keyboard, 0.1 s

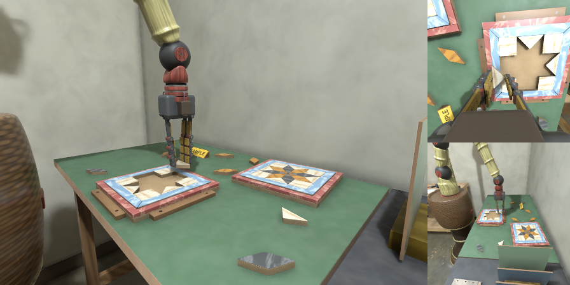R -100 175 622, 0 100 1, -74 1 -67, 30. Camera 1059, 0 20 98, 100 0 0

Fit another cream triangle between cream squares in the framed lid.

> a1 f3 s7 x3
